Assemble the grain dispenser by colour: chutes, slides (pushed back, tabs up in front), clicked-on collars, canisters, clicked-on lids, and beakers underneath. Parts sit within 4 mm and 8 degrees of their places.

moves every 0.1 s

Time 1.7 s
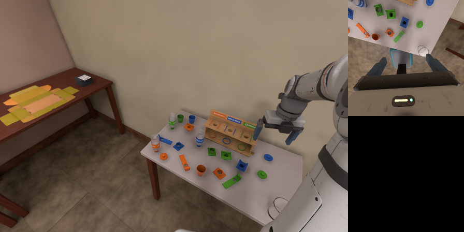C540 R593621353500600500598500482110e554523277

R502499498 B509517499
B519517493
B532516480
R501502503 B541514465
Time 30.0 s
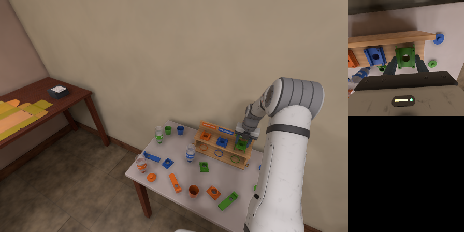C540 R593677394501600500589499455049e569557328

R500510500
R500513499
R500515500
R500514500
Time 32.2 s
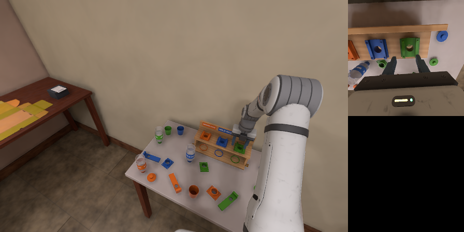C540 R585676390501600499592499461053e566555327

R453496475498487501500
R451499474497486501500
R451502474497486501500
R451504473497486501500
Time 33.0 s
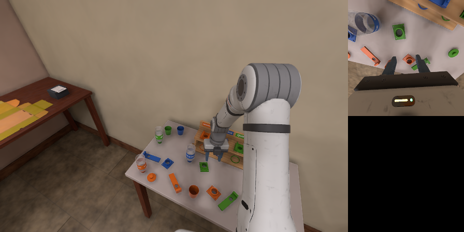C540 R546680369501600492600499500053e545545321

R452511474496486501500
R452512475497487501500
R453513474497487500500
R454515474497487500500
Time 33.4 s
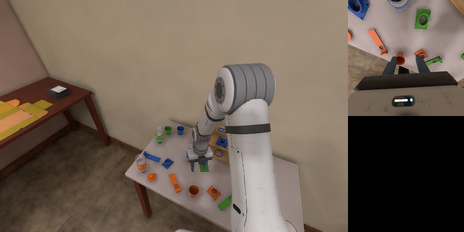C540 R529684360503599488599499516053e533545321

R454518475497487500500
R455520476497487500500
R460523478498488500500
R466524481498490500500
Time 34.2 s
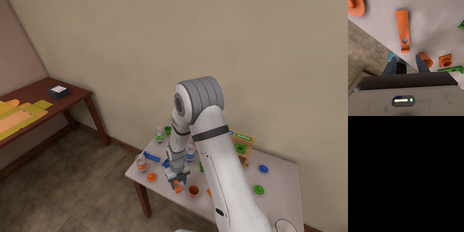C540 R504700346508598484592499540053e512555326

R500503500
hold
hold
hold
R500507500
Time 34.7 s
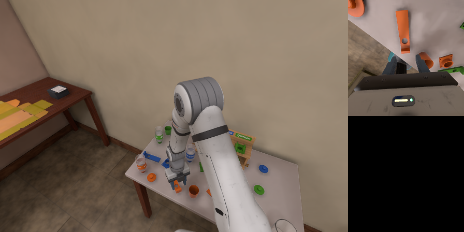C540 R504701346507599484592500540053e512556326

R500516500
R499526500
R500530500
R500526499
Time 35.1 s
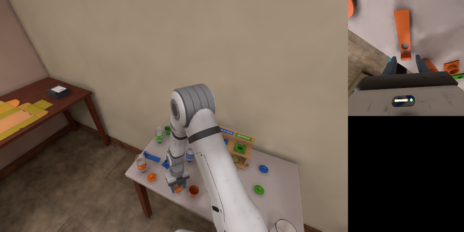C540 R504711346507598484592500540053e510563331

R500518500
R500508500
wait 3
R500500499500500500474
hold
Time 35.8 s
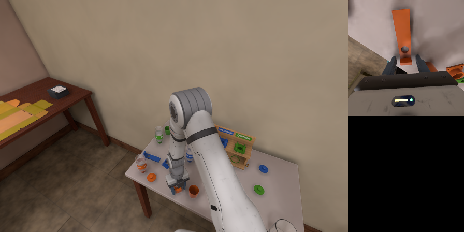C540 R504715346507599484592500540053e509567334

hold
hold
hold
hold
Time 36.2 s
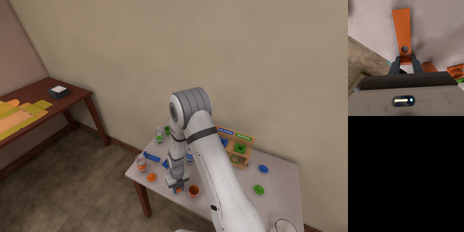C540 R504715346507599484592500540031e509567334

hold
hold
R500496500500500500494
R500490501
R501478502500501500500
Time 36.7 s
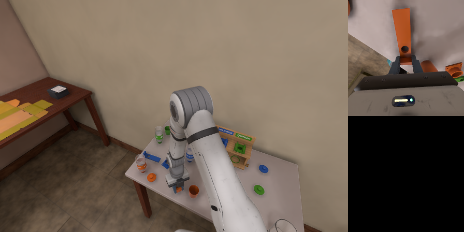C540 R504712346507599484592500540030e509566333

R502466503
R505456508500504500500
R509451515500507500500
R514452522500510500500
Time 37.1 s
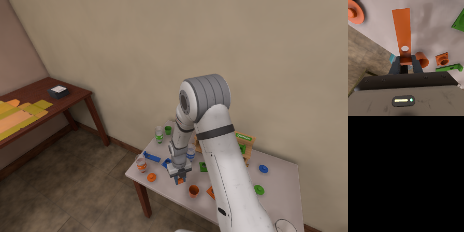C540 R506694350506599484594500533030e515554325

R518455528500512500500
R521460533500515500500
R524464537500517500500
R526469540500518500500
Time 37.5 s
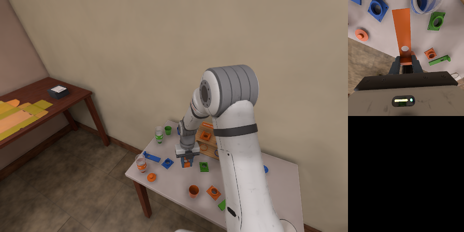C540 R515678364502599483599500512030e526546321

R527474543500518500500
R527479544500519500500
R528484545500520499500
R529489544500520499500
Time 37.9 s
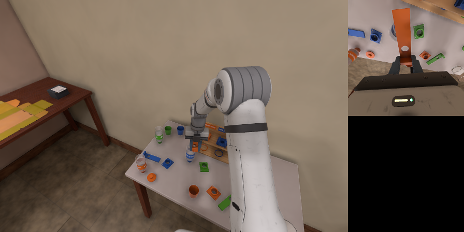C540 R526670382498598483599500485030e534548324

R529494545500520500500
R527502543501519500500
R525510540501518500500
R519516531501514499500
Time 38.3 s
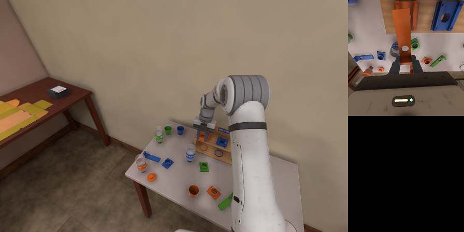C540 R537672399493598484592500460030e541557333

R513519519500508500500
R506517509500504500500
R502511503
R500505501
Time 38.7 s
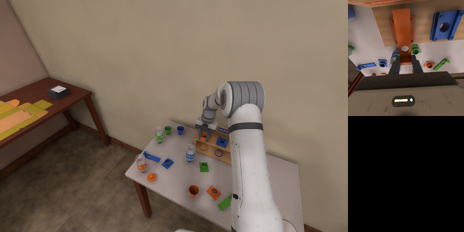C540 R539677402492598484589500455030e543564338

hold
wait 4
R500499499
hold
hold
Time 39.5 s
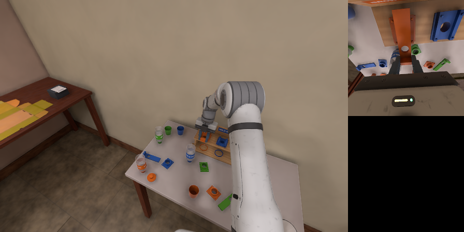C540 R539678402492598484589500455030e543564338

hold
R500503500
R500507500
R500509500
R500509501
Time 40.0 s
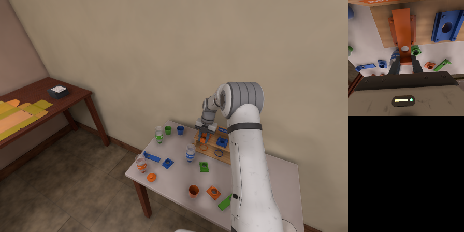C540 R539680402492598484589500455030e543565339

R501508502
R501507503
R502504504
R502501504
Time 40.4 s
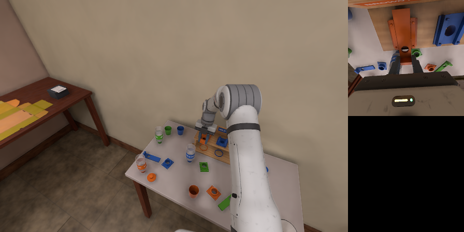C540 R540683403492598484589500455030e544567340

R502500503
hold
hold
hold
R500499499500500500514
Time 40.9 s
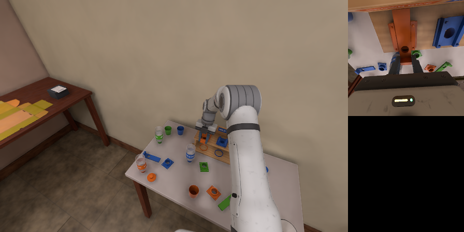C540 R540683404492598484589500455030e544568341

hold
hold
R500500500
hold
hold
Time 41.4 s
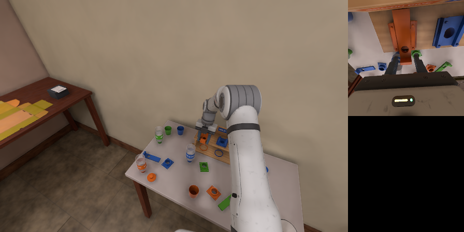C540 R540683404492598484589500455044e544568341

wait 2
R500492500
R499484500
R496477500501501500500
R491477500501504499508
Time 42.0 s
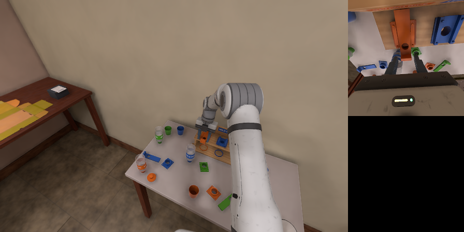C540 R540678404492599485589500455044e544565339

R480482500501510499500
R468488500501515499500
R460495499502518499500
R457499500502520498500
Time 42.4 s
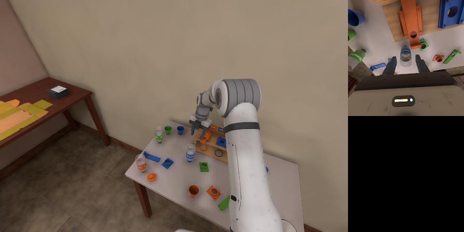C540 R528672404491599488579500439052e538561336

R457502499502521498500
R456504500502521498500
R456506499501520499500
R456507499501520499500
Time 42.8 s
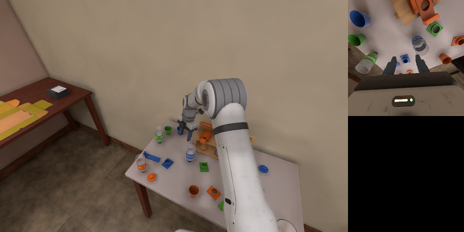C540 R511674404491599493559500419052e529561335

R457508500501520498500
R457508500501521497500
R457509500501521498500
R457510500502520498500
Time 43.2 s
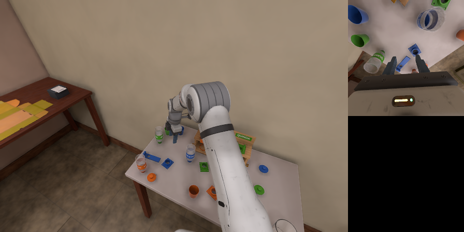C540 R493677404493600497533499406052e519564335

R458512499501520498500
R457513499501521498500
R457515499500521498500
R457515499500520497500
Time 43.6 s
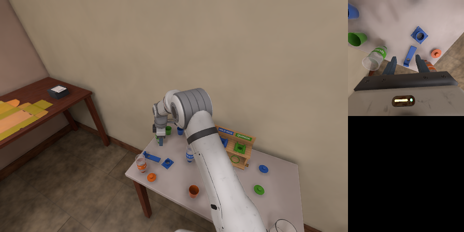C540 R476683403495600499505500400052e508570335

R458518499500520497500
R458520499500521498500
R460524499500520498500
R463526499500518498500
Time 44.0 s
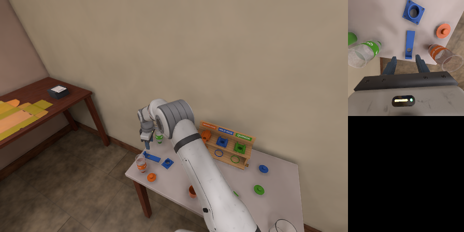C540 R459690403499600500476499403052e497581336

R473526499500513498500
R483522499500508499500
R493514499500504500500
R497508500
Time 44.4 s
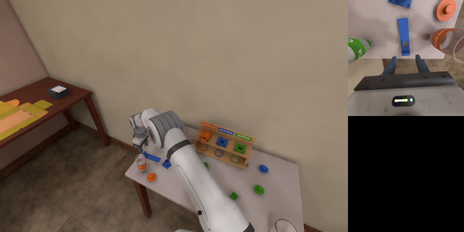C540 R450700402501600499463500407052e492591337

hold
R500502500
hold
hold
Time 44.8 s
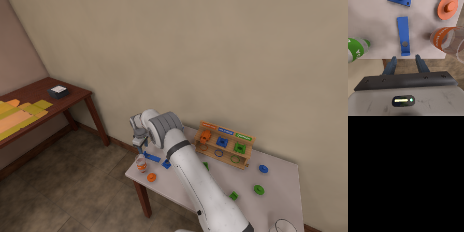C540 R450701403500600499463500407052e491592337

hold
R500507500
R500515500
R500526500
R500530500
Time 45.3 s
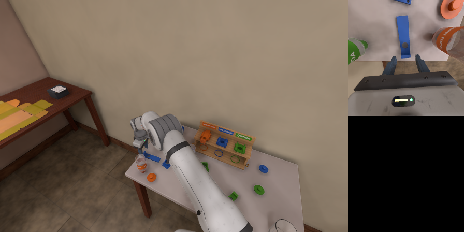C540 R450706403500600499463500407052e491596338

R500526499
R500517499
R500508500
hold
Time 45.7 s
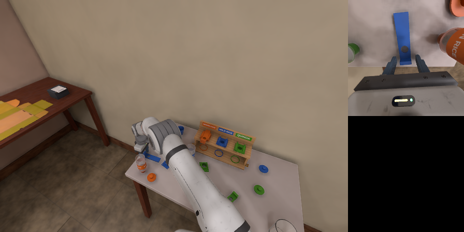C540 R450714402500600499463500407052e490602339

hold
hold
R500499500500500500474
hold
hold
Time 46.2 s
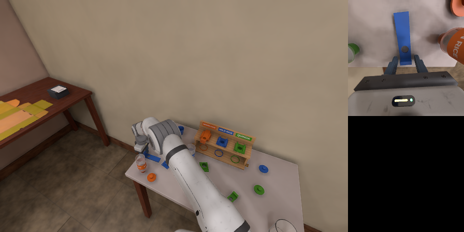C540 R450714403500600499463500407041e490602339

hold
hold
hold
R500499500
R500493500500500500495
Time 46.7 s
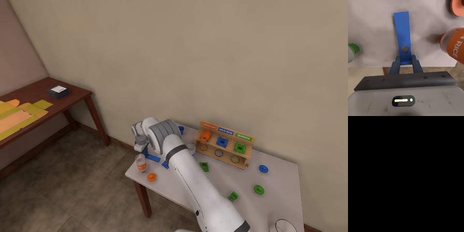C540 R450714403500600499463500407030e490602339

R501485500
R504473499501499500500
R509464499500497500500
R518456498500493500500
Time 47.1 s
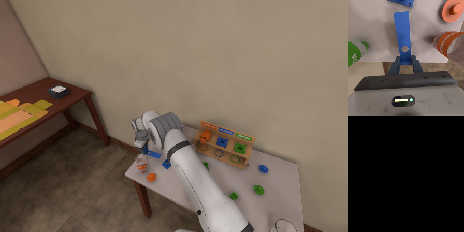C540 R453703402500600500466500406030e492593338

R529455497499489500500
R538459496500486500500
R543464495499484500500
R546469494499482499500
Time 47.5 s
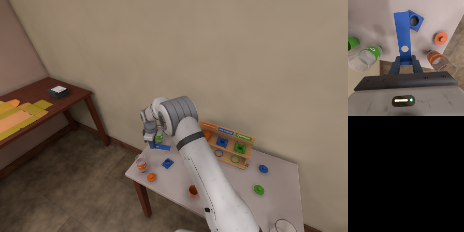C540 R468687401500600500486500401030e501575335

R549473494499481499500
R550476494500481499500
R551479494500481500500
R551481494500480500500
